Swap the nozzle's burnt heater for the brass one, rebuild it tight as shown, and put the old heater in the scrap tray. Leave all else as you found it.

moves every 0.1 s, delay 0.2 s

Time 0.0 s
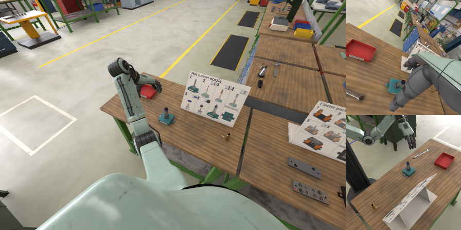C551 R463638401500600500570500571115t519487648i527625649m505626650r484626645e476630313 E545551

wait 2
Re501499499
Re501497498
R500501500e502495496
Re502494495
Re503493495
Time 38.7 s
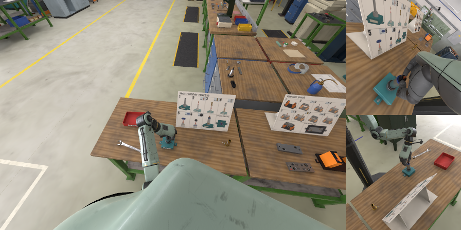C552 R494705361500600500599500510006t523537628i524571630m508552587r487548577e483664271 E438552

R501500501500469500500t501506498m500500496r500500497
R501500501500461500500i501492497m500500496r500500497
R501500501501461500500m500500496r500501497
R500500501501462500500m500500496r500501497
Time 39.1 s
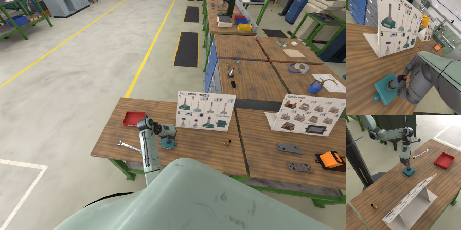C552 R494705361500600499592501539005t522538628i524571630m508552582r487548573e485666265 E438552

R500501501500464500500
R500501501501466500500m500501497r500501497
R500500501501468500500
R499500501501469500500
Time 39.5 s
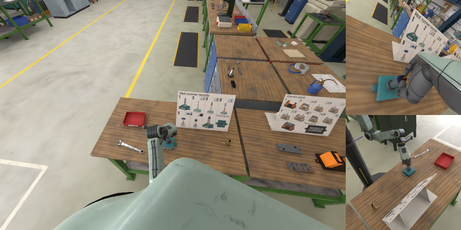C552 R494705361500600499561501579005t522538628i524571631m508552578r487549570e489669253 E438552

R499501501500469501500r500502499
R499501501500470501500
R499501501501469500500
R499500501500469500500
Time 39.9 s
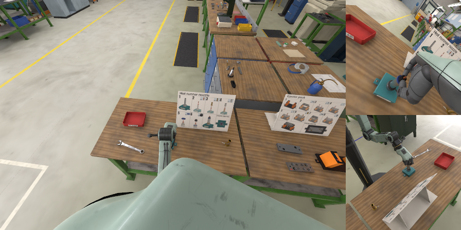C552 R494705362500600499511501599005t522538628i524571631m508553576r487551568e492669249 E438552

R499501501500469500500
R499501501500467501500
R498501500500466501500
R498501500500464500500
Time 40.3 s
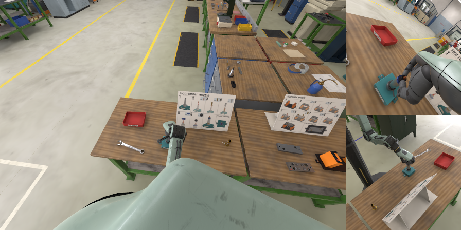C552 R494705363500600500464500593005t522537628i524570631m508553576r487552567e494669253 E438552

R498501500499463500500
R498501500499460500500
R498501500500457500500
R498501500500456500500
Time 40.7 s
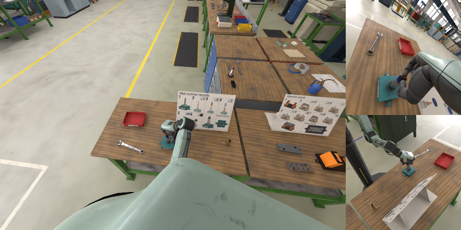C552 R493705363500600500419500559005t522537628i524570631m508553576r487552567e499666266 E438552

R498500499499455499500m500501500
R498500499499466500500t501503499i501497498
R499500500500485500500t500499500i500499500m500499500
Ri500501500m500499500
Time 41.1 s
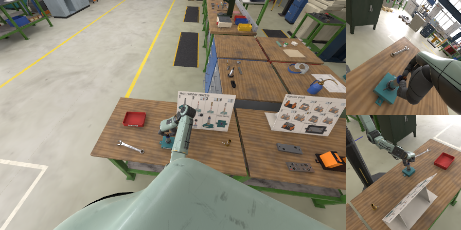C552 R493704363500600500400500496005t522537628i524570631m508554576r487552567e503658285 E438552

R500500499500500500500
R500501500500511500500t500499500i500501500
R501501501500529500500t500498500i500502500
R502500500500541500500t500494501i499506499m500500501r500499501
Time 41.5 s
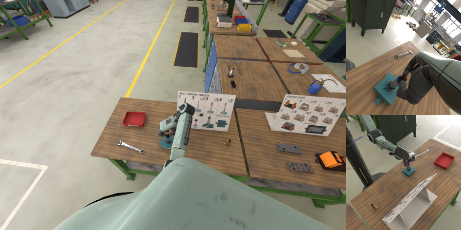C552 R493704363500600500400500490007t522536628i524572631m508553576r487552567e503655289 E438552

R502499499500544500500t500493500i499509499m500499507r500498506
R502499499501543500500t500496500i499507500m500500508
R502500500501541499500t500501500m500500507r500499506
R501500500501540499500m500500507r500499506
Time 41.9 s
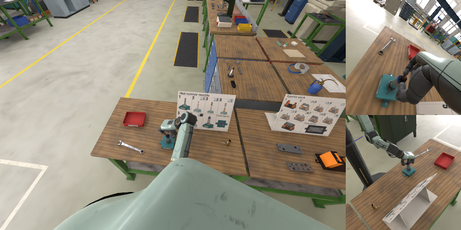C552 R493705363500600499413500548017t522530629i523579630m508552580r487550571e501663274 E438552

R501500500501538500500r500499506
R501499499501536500500t500501500m500500504r500499504
R501499499501534499500i500499500
R501499499501532499500
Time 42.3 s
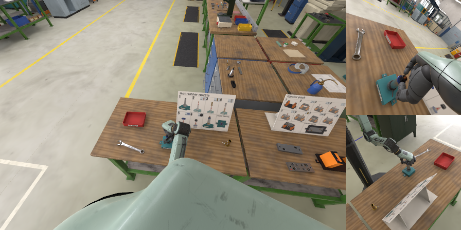C552 R494705363499600499449501586016t522531629i523581631m508552588r487549578e496668258 E438552

R501499499501531499500
R500500499501531499500
R500500499501531499500
R500499499501531499500
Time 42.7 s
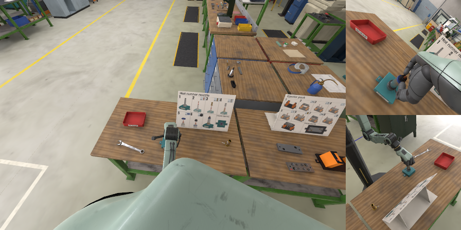C552 R494705362499600499503501600015t522532629i523580630m508552589r487548579e493669250 E438552

R500499499500531499500
R500499499500531500500
R499499500500533500500
R499500499499535499500t500502500i500498500
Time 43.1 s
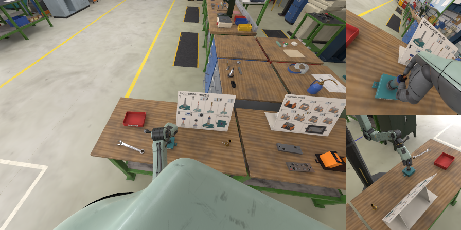C552 R495705362500600500543500590015t522532629i523580630m508552589r487548579e491669249 E438552

R499499499499537499500t500505500i500495500
R498500499499539499500
R498500500499541500500i500495500
R498499500499539500500t500497500i500495500
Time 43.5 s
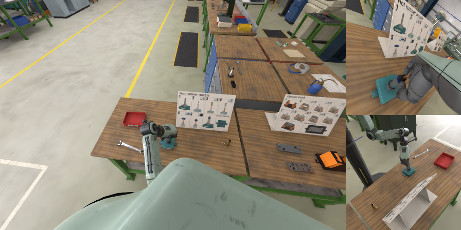C552 R494705361500600501588500548011t522535629i523577631m508552589r487548579e487668258 E438552

R499499500499524499500i500495500
R500499500499508499500i501495500
Rt500501499i500499499
Rt501504499i501497498m500500498r500500498
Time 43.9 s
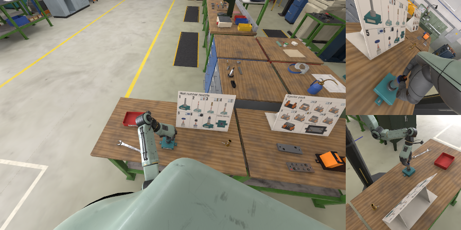C552 R494705360501600501600499505010t522533629i524572631m508552589r487548579e483664271 E438552

Rt501507498i501495497m500500496r500500496
R499500501500494500500t501507498i501494497
R500500501500478501500t500507498i501493497m500500496r500500496
R501500501500464501500m500500496r500500497
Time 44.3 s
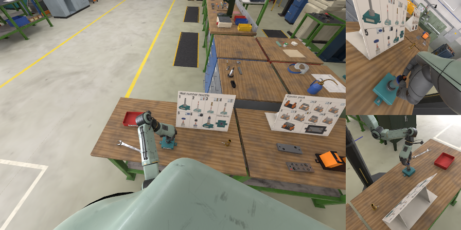C552 R494705361500600500600500506006t522537628i524571630m508553586r487548577e483663272 E438552

R501500501500459500500t501506498m500500496r500500497
R501500501500460500500i501492497m500500496r500501497
R500500502501462500500m500500496r500501497
R500501502501464500500r500501497
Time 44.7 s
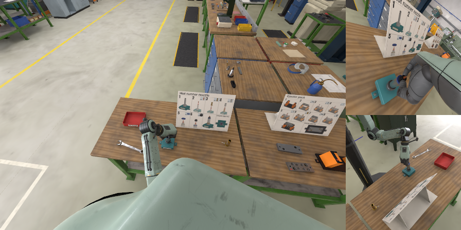C552 R494705361500600499583501556005t522538628i524571631m508553582r487548573e486667261 E438552

R500501501501466500500m500500497r500501497
R499500501501469500500
R499501501501470500500m500501498r500501498
R499501501500470501500
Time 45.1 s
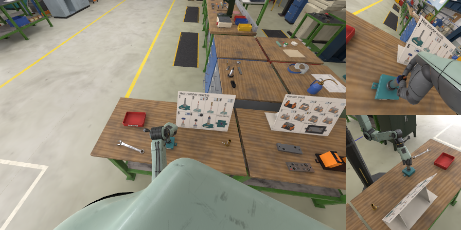C552 R494704362500600500542500591005t522538628i524571631m508553577r487550569e490669251 E438552

R499501501500470500500
R499501501500470500500
R499501501500470500500
R499501501500469500500
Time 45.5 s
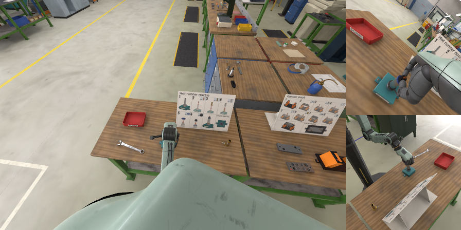C552 R494704363500600500497500600005t522538628i524571631m508554576r487551567e492669249 E438552

R499501501500467500500
R498501500499465500500
R498501500499463500500
R498501500499461500500
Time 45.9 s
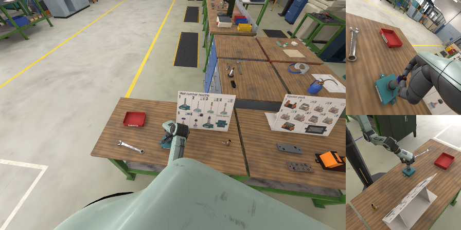C552 R494704363500600501450500586005t522538628i524571631m508554576r487551567e495668256 E438552

R498501500500459500500
R498501500500457500500
R498501500499455500500
R498500499499456500500t500505498i501494496r500501500
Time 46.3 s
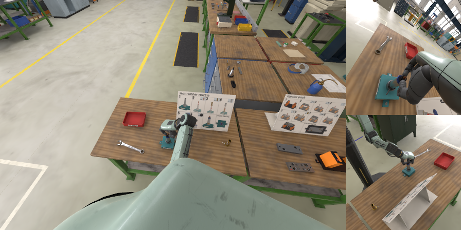C552 R493704363500600501409500541005t522538628i524571631m508554576r487551567e501664271 E438552

R498500499499471500500t500502500i500497499
R499500500500489500500t500499500i500500501r500499500
R500500499500497500500i500501500r500499500
R500501499500501500500t500499500i500501500
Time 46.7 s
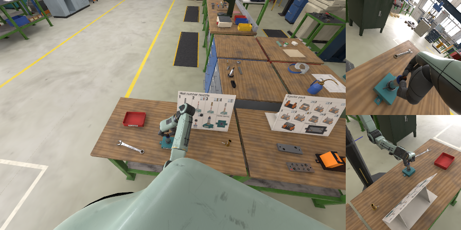C552 R493704363500600500401500489006t522537628i524571631m508554576r487552567e503656287 E438552

R500501501500516499500t500499500i500501499
R501500502500534499500t500497500i499502500
R502500500500543500500t500493502i499508500m500499503r500499502
R502499499501546500500t500493500i499508500m500499507r500499506
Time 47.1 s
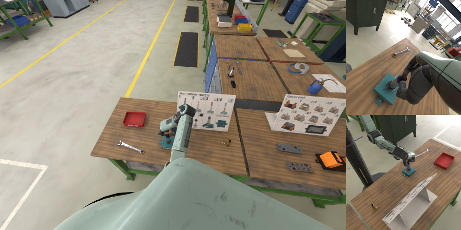C552 R493705363500600499400501505008t522535628i524572631m508554576r487551567e503657286 E438552

R502499499501544500500t500497500m500498509r500500508
R502500499501542500500t500501499m500500507r500499507
R502500500501540500500t500503500m500500506r500499506
R501500500501537499500r500499504
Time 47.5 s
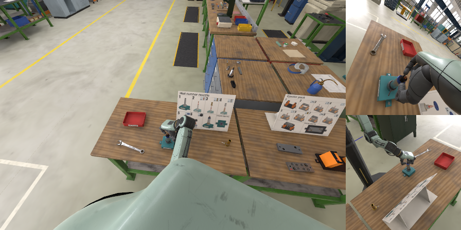C552 R494705363500600499425501566018t522529629i523581631m508552584r487550574e500665269 E438552

R501499499501535499500m500500503
R501499498501533499500r500500501
R501499499501531499500r500500501
R500499499501531499500
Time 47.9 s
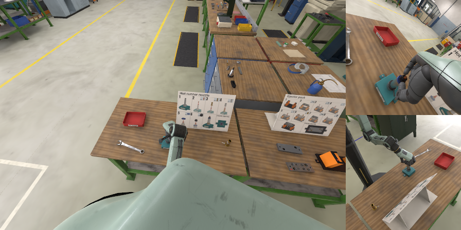C552 R494705363499600499472501596016t522532629i523581631m508552589r487549579e495669255 E438552

R500499499501531499500
R500500499501530499500
R500500499501530499500
R500499499500530500500
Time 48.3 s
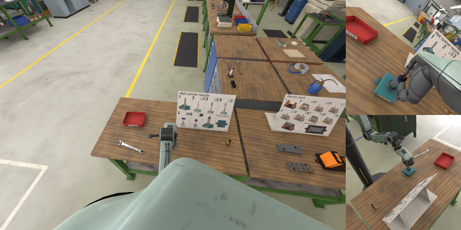C552 R494705362500600499519501598015t522532629i523581631m508552589r487548580e492669249 E438552

R500499499500532500500
R499500500500534499500t500501500i500498500
R499500499499535499500t500505500i501495500
R499499499499537499500i501495500
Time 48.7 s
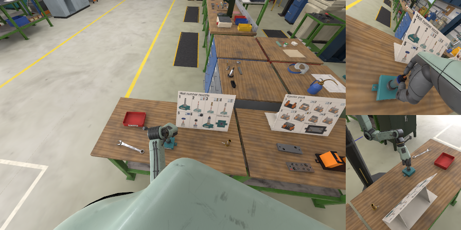C552 R495705361499600500563500578015t522532629i523581631m508552589r487549580e490669251 E438552

R498500499499540500500i501495500
R498500500499542500500t501500500i500495500
R499499500499534499500t500497500i500495500
R499499500499517499500i500495500
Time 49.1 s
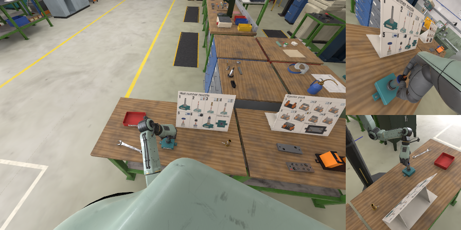C552 R494705361499600501596500529008t522536629i524575631m508552589r487549580e486667263 E438552

Rt500500499i500499499
Rt501505498i501497497m500500498r500500498
Rt501508497i501494496m500500496r500500496
hold
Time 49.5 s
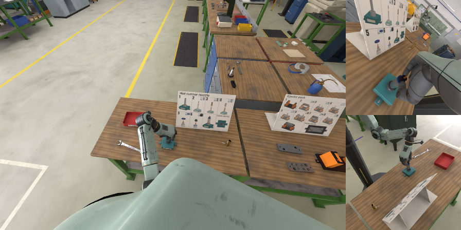C552 R494705360500600500600499506008t522534628i524572631m508552589r487549580e483664272 E438552

R500499501500490501500t500506498i501493497m500500496r500500496
R501499502500473501500m500500496r500500497
R501500501500461500500m500500496r500500497
R501500501501459500500m500500496r500501497
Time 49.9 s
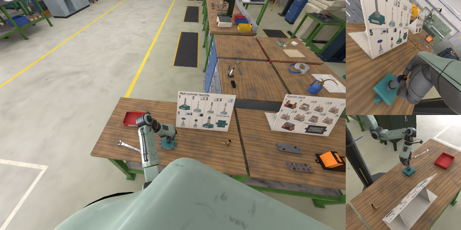C552 R494705360499600500598501518005t522538628i524571630m508552584r487549575e484664270 E438552

R501500501501462500500m500500496r500501497
R500500501501464500500
R500500501501465500500m500501497r500501497
R500500501500467500500
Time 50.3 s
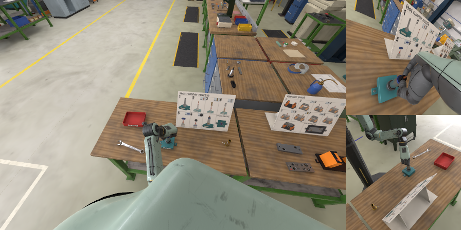C552 R494705361500600499570500571005t522538628i524571630m508552579r487550571e488668256 E438552

R500500501500468500500
R499500501501469501500m500501499r499501498
R499500501501470501500
R499500501500470500500
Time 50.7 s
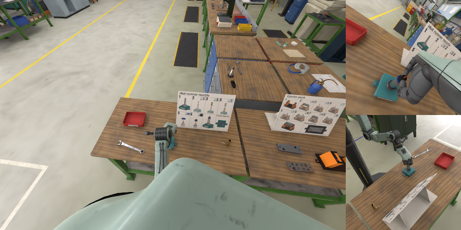C552 R495704362500600499532501595005t522538628i524571630m508553577r487550569e491669249 E438552

R499500501500470500500
R499500501500470500500
R499500501500468500500
R498500501500467500500
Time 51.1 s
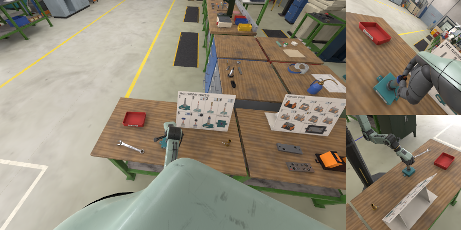C552 R494704363500600500480500598006t522538628i524571630m508554576r486551567e493669251 E438552

R498500501500465500500
R498500501499462500500
R498500501499460500500
R498500500500458500500
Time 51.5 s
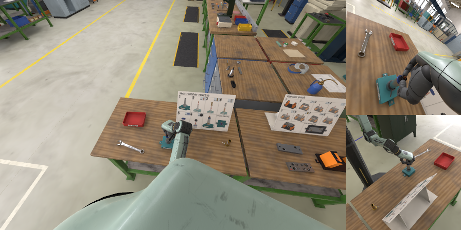C552 R494704363500600501433500574005t522538628i524571630m508554576r486551567e497667261 E438552

R498500500500457500500
R497500500499456500500
R498500499499461500500t501504499i501495498
R499500499499478500500t500501500i500499500
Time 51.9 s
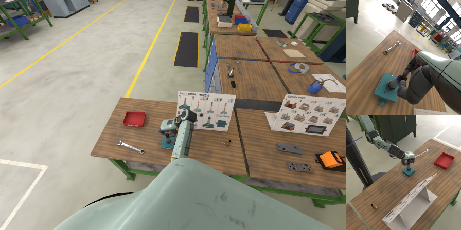C552 R493704363500600501402500518005t522538628i524571630m508554576r486551567e502661278 E438552

R499500499499493499500t500499500i500501500
hold
R500500500500506500500t500499500i500501500
R501501501500524500500t500499500i500501500
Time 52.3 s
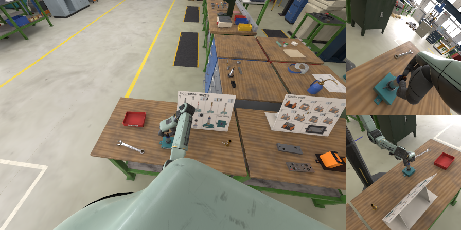C552 R493704363500600500401500488007t523537628i524572631m508554576r486551567e503655288 E438552

R501501500500539500500t500496500i500504500
R502500499501545500500t500493501i499509499m500499505r500498505
R502499499501545500500t500493500i499507500m500500507r501499506
R502499499501542500500t500498500m500500507r501499506
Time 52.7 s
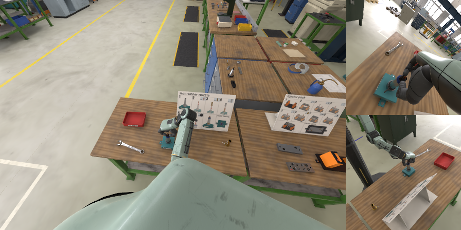C552 R493705363500600499404500529012t522534628i524575630m508554576r486551567e503660280 E438552

R501500500501540499500t500502500m500500507r500499507
R501500500501538499500t500503500m499499506r500499506
R501500499501536500500r500499505
R502500498501534500500t500501500m500499502
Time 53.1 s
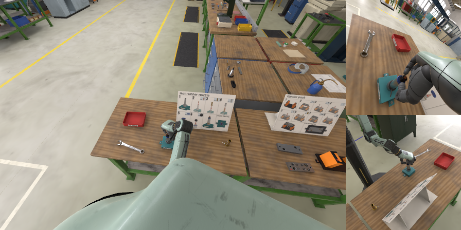C552 R494705363500600499435501576018t522530629i523581630m508553585r487549574e498667263 E438552

R501499498501533499500m500500501
R501499499501532499500m500500501
R500500500501531499500
R500500499500530499500
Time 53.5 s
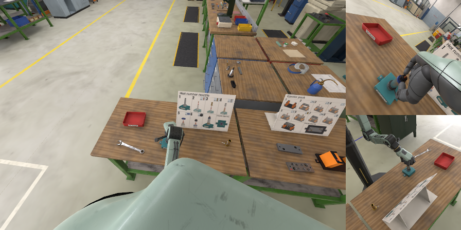C552 R494705362499600499488501599015t522532629i523581630m508552589r487548579e493669252 E438552

R500499499500530499500
R500499499500531499500
R500500499500531499500
R500500499500532499500
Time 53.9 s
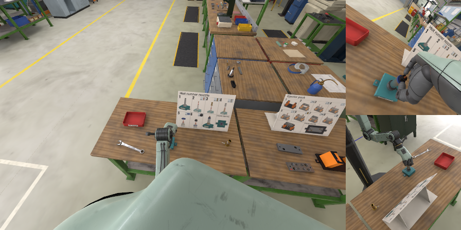C552 R494705362500600500535500594015t522532629i523581630m508552589r487548579e491669249 E438552

R499500499500534500500t500504500i500496500
R498499499500536500500t500505500i500495500
R498500499499538499500i501495500
R499500499499540499500i501495500
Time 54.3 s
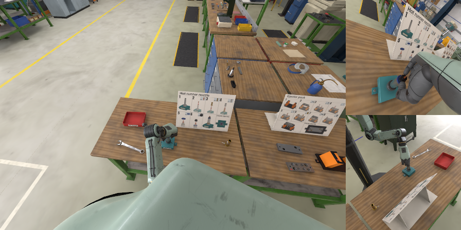C552 R494705361499600501577500564013t522534629i523579631m508552589r487548579e489669254 E438552

R499499500499537500500t500497500i501495500
R499499500499522500500i500495500
Ri500495500
R500499499499501500500t500502499i500498499
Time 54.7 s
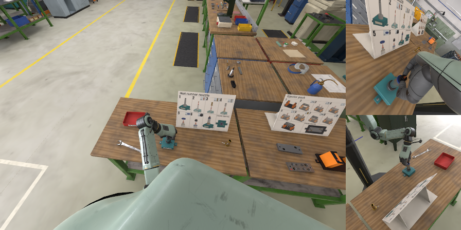C552 R494705361500600501599500514009t522535629i524573631m508552589r487548579e484665268 E438552

Rt501505498i501497497m500500497r500500497
R499500500t501508497i501494496m500500496r500500496
R499500501500493500500
R500500501500476500500t500506498i501493497m500500496r500500497
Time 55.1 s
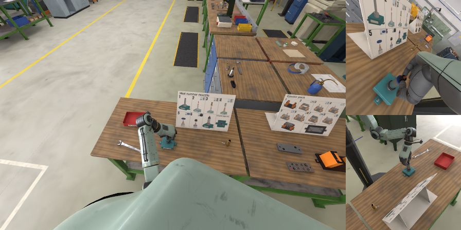C552 R494704361500600500599500512006t523536628i524571630m508553588r487548578e483664271 E438552

R501500501500463500500t500505499m500500496r500500497
R501500501500460500500m500500496r500500497
R501500502500462500500m500500496r500501497
R500500502501464500500m500500496r500501497
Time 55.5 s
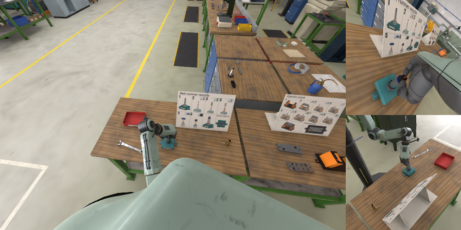C552 R494705361500600500587500549005t522538628i524571630m508553583r487548574e486667263 E438552

R500500502501466500500
R500500501501468500500m500501497r500501497
R499500501501469500500
R499500501500469501500
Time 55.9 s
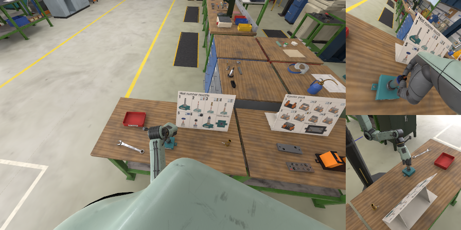C552 R494704362500600499554500584005t522538628i524571630m508553578r487549570e490669251 E438552

R499501501500470501500m500501499r500502499
R499501501501470500500
R499500501500470500500
R499500501500469500500
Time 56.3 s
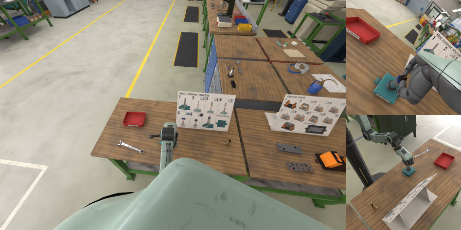C552 R494704362500600500509500600005t522538628i524571630m508554576r487551568e492669249 E438552

R498501501500468500500
R498501501500467500500
R498500501500465500500
R498500501499463500500
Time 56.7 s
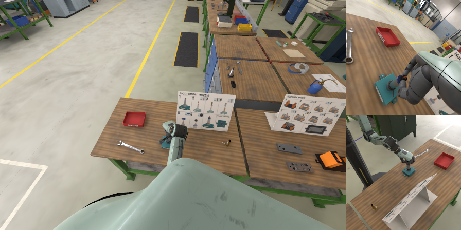C552 R494704363500600500462500592006t522538628i524571630m508554576r487552568e495668255 E438552

R498501501499461500500
R498501500500459500500
R498500500500457500500
R498500499499455500500
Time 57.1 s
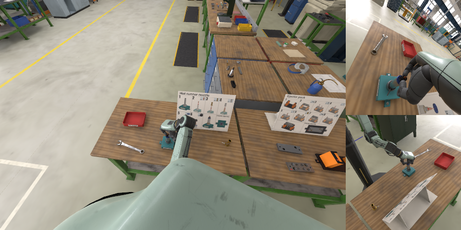C552 R493704363500600500413500550006t522538628i524571630m508554576r487552568e500665269 E438552

R498500499499460500500t501504498i501496498
R499500499499477500500t500501500i500499500
R499500500t500499500i500501500
R499500499500499499500
